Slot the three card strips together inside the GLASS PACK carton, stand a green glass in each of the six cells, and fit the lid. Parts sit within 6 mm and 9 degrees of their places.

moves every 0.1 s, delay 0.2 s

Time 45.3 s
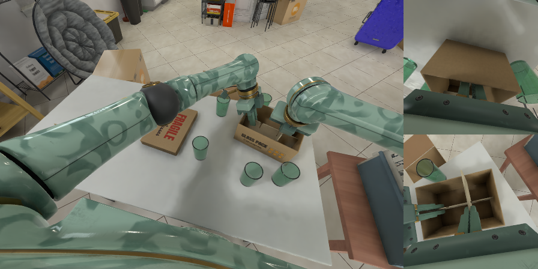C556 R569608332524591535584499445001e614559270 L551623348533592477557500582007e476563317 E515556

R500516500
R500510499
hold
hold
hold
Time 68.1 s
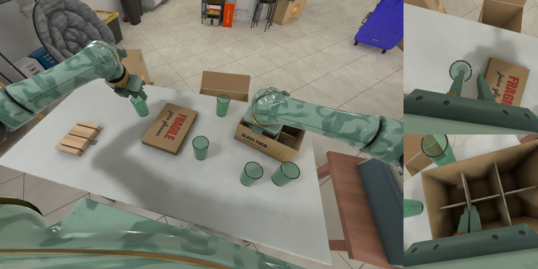C555 R555621343524591535583499445001e600561282 L440614373509592537596502472030e386565299 E515556

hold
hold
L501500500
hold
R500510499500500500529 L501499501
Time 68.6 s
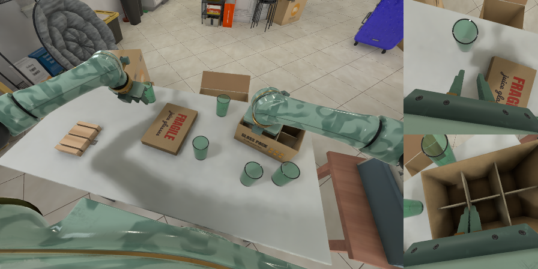C556 R555621343524591535583499445001e600561282 L440616373509592538596502472030e386566299 E515556

R500509499 L500491501
L500483501
L501476501
L501475503
L503479515
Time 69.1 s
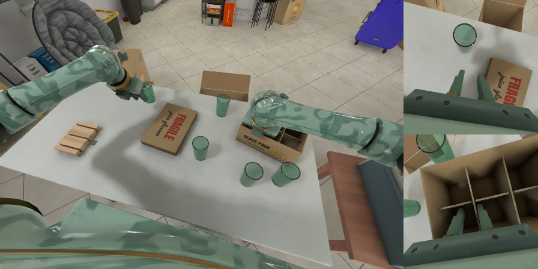C556 R555624342524591535584499445030e600562281 L440610373509592537596502472030e385564299 E515556

R500498500 L505486527499500500500
R501491500 L506492529
R501481500 L505494526
R500468500500500501500 L505496526
R501458499 L506498529500499500500
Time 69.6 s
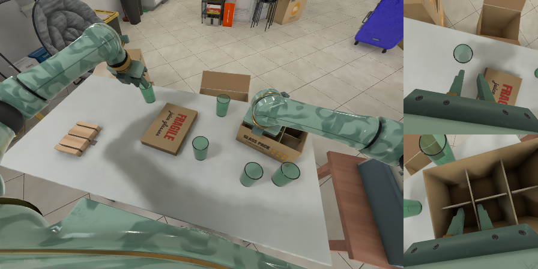C556 R555620342524591535584499445030e601560281 L442603384509593536596502472030e393564307 E515556

R504453499500501500500 L506504527
R510456496500502500500 L504508521
R524465491500503500500 L502509511
R536476486499505500500 L500507504
R536488486499505500500
